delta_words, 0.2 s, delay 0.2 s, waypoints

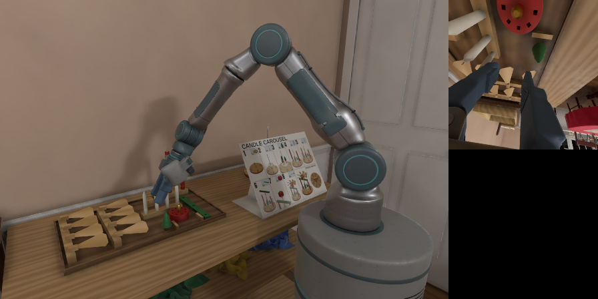R -224 393 832, -43 88 -19, 43 1 -91, 44. Base. Camera 507, 0 25 97, 100 0 0

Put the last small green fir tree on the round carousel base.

R right 13 up 6 near 8 ccw 11
